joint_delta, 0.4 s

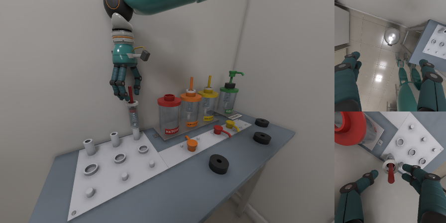R joints 102 62 -92 85 104 -78 -74, 535 -242 193, -1 0 -100, -43 90 1, 53, tips 0 -36 146, 12 34 147, -12 34 146. L joints 117 75 -86 88 -68 98 -51, 490 290 369, 0 0 -100, 0 -100 0, 126, tips 0 75 145, 12 -74 147, -12 -74 147. Torso joints 471. Base. Head -45 24. Camera 174 -65 292, 65 -64 -41, -70 -71 0

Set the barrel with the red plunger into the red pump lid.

R481495498501487518503491t500504499i500497499m500497500 B500500500 E501500
